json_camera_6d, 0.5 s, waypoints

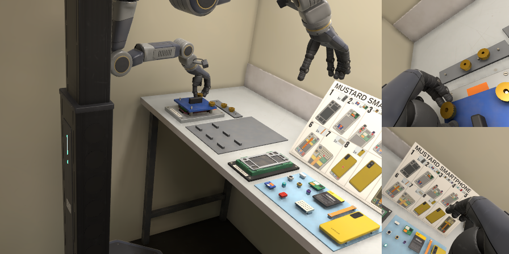R 327 -136 1083, -10 90 42, 85 -14 51, 96, tips 15 -12 123, 21 106 124, 4 106 125, -13 107 122, -28 104 102. L 37 -139 1784, -11 90 41, -71 22 -67, 29, tips 15 -25 125, 24 -68 125, 6 -68 126, -10 -40 66, -22 -40 58. Base. Camera 679, 10 -90 -42
{"right": {"position": [0.327, -0.136, 1.083], "rotation": [-0.514, -0.408, 0.754, 0.851, -0.136, 0.507], "gripper": 0.096, "thumb": [0.015, -0.012, 0.123], "index": [0.021, 0.106, 0.124], "middle": [0.004, 0.106, 0.125], "ring": [-0.013, 0.107, 0.122], "little": [-0.028, 0.104, 0.102]}, "left": {"position": [0.037, -0.139, 1.784], "rotation": [0.696, 0.365, -0.618, -0.710, 0.221, -0.669], "gripper": 0.029, "thumb": [0.015, -0.025, 0.125], "index": [0.024, -0.068, 0.125], "middle": [0.006, -0.068, 0.126], "ring": [-0.010, -0.040, 0.066], "little": [-0.022, -0.040, 0.058]}, "base": [0.000, 0.000, 0.000]}

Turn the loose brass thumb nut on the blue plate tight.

{"right": {"position": [0.327, -0.136, 1.083], "rotation": [-0.514, -0.409, 0.754, 0.852, -0.137, 0.506], "gripper": 0.096, "thumb": [0.015, -0.012, 0.123], "index": [0.021, 0.106, 0.124], "middle": [0.004, 0.106, 0.125], "ring": [-0.013, 0.107, 0.122], "little": [-0.028, 0.104, 0.102]}, "left": {"position": [0.039, -0.139, 1.784], "rotation": [0.993, 0.062, 0.105, 0.069, 0.418, -0.906], "gripper": 0.028, "thumb": [0.015, -0.025, 0.125], "index": [0.024, -0.068, 0.125], "middle": [0.006, -0.068, 0.126], "ring": [-0.010, -0.040, 0.066], "little": [-0.021, -0.039, 0.060]}, "base": [0.000, 0.000, 0.000]}
